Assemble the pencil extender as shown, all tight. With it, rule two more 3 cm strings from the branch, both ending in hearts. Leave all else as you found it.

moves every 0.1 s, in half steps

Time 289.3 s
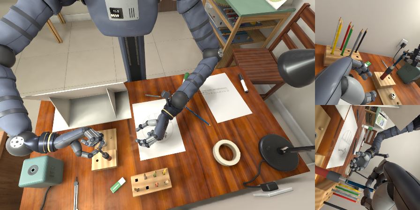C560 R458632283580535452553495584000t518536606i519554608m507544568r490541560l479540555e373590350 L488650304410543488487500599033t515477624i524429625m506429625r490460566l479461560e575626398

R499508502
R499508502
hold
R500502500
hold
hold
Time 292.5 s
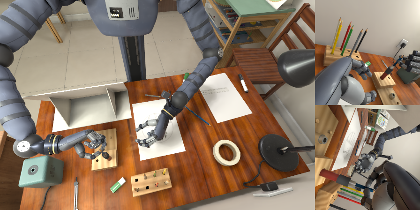C560 R458638284580536452553495584000t518535607i519554608m507544568r490541560l479540555e376585347 L488650304410543488487500599033t515477624i524429625m506429625r490460566l479461560e575626398

Rt500496500i500504500
Rt500493500i499509500m500500501r500500501l500500501
Rt500493500i499511499m500499504r500499503l500499502
Rt500496500i499508499m500499505r500498503l500498503
Ri499504500m500500504r500499503
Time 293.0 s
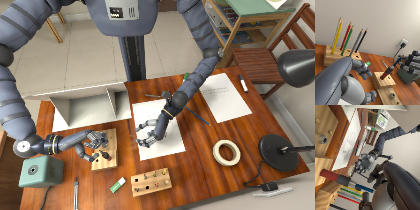C560 R458638284580536452553495584012t518527606i518566607m507543572r491540563l479539557e376585347 L488650304410543488487500599033t515477624i524429625m506429625r490460566l479461560e575626398

Rm500500503l500500502
R498498499r500500502
R493496504l500500501
R487494509l500500501
R480490513
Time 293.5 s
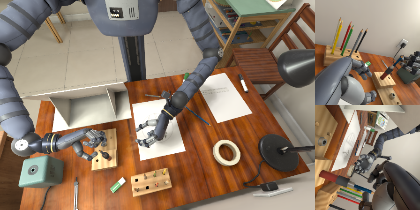C560 R456637285580536451554495584013t518527606i518567608m507543574r491540565l478539559e374585348 L488650304410543488487500599033t515477624i524429625m506429625r490460566l479461560e575626398

R473482515
R475472514
R480462511
R485454508e477464508
R488450507e479464507
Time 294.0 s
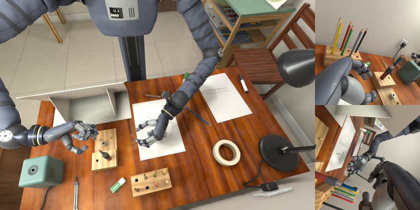C560 R451628288580535451554495584013t518527606i518567608m507543574r491540565l478539559e366578352 L488650304410543488487500599033t515477624i524429625m506429625r490460566l479461560e575626398

R493462504
R495476503
hold
hold
hold
R501498498
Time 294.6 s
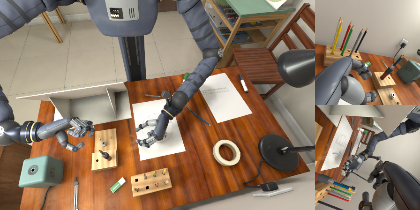C560 R450623289580536452553495584013t518527606i518567608m507543574r491540565l478539559e364575353 L488650304410543488487500599033t515477624i524429625m506429625r490460566l479461560e575626398

R504496495502502501500
R511494491506508500500
R517494484511514499500
R523490475513520497500
R529484469517524499500
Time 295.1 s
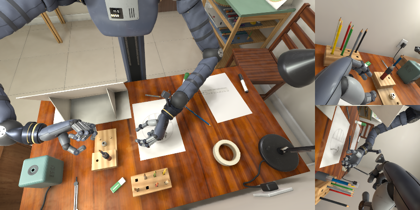C560 R453622284575539446562488578013t518527606i518567608m507543574r491540565l478539559e365575352 L488650304410543488487500599033t515477624i524429625m506429625r490460566l479461560e575626398

R533482464523530498500
R536482460528536495500e516486486
R537482458531540492500e519484485
R537482456538542492500
R535482456542546491500
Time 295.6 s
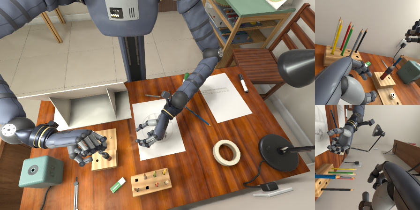C560 R462617273557553437582466546013t518527606i518567608m507543574r491540565l478539559e370571348 L488650304410543488487500599033t515477624i524429625m506429625r490460566l479461560e575626398

R535484458545552488500
R532488461549554487500
R526494466552556485500
R525498472552558485500
R518504480554560486500
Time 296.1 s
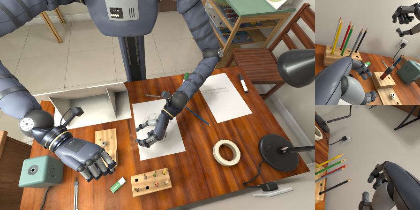C560 R470616262534576445584449481013t518527606i517567608m507543574r491540565l478539559e378565343 L488650304410543488487500599033t515477624i524429625m506429625r490460566l479461560e575626398

R512508487554562486500
R505514497552564485500e530476488
R500516506549564489500e530476490
R494516513544564492500e532474490
R490518522541564493500e532476490
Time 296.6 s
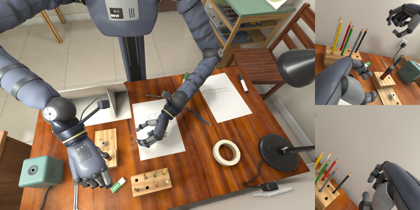C560 R470620263519594471545465418013t518527606i517567608m507543574r491540565l478539559e386558340 L488650304410543488487500599033t515477624i524429625m506429625r490460566l479461560e575626398

R486518527537564496500e531476492
R481516532532560498500e531472494
R476514535528556504500e528476495
R475510539523552506500e530474496
R475506539519548507500e526480497
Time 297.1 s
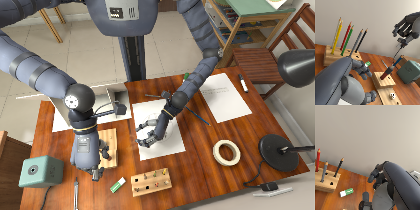C560 R464625273510599491491492401013t518527606i517567608m507543574r491540565l478539559e394552339 L488650304410543488487500599033t515477624i524429625m506429625r490460566l479461560e575626398

R475502537514544508500e523482498
R478500533512538508500e521486498
R479500530508530508500e517488499
R483498524506524508500e515488500
R487498517505518505500e513490499
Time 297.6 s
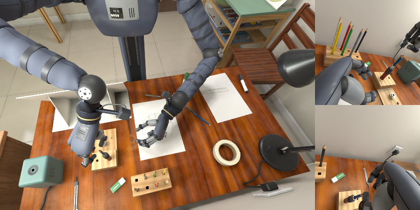C560 R458625282502600499459500409013t518527606i517567608m507543574r491540565l478539559e399548338 L488650304410543488487500599033t515477624i524429625m506429625r490460566l479461560e575626398

R491498510503512505500
R496500505
hold
R500500500
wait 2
R500508500
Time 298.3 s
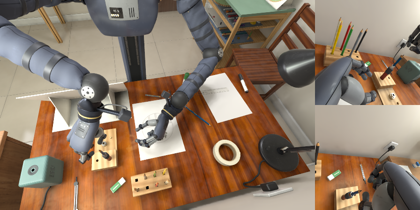C560 R457625284500600500454500411013t518527606i517567608m507543574r491540565l478539559e400547338 L488650304410543488487500599033t515477624i524429625m506429625r490460566l479461560e575626398

R498518499
R498532501
R496540501i500499500
R498538499t500503499i500497499m500500499l501500499
R500534500t500501500i500499500m499500500l501500500
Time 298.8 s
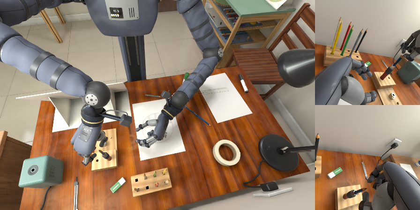C560 R456633284500600500454500411012t518528606i517566608m507543574r491540565l479539559e400552337 L488650304410543488487500599033t515477624i524429625m506429625r490460566l479461560e575626398

R500530500t500503499i500498499m500500499
R500526500t500499500i500500501m500500501l500500501
R500522500t500501499i501498499m500501500l500501500e504506499
R498518501t500500501i500500501m500500501l500500501
R500508500
